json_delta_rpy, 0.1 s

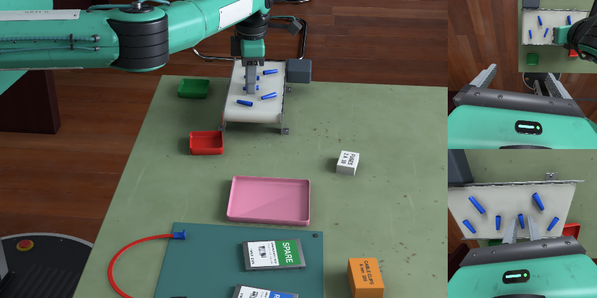R 559 242 76, -1 1 -100, 30 -95 -1, 24. L 462 383 303, 0 0 -100, 0 -100 0, 110. Camera 880 -1108 812, -23 81 -55, 96 27 -1

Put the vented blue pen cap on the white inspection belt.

{"right": {"position": {"x": -0.4, "y": -0.6, "z": 12.2}}}
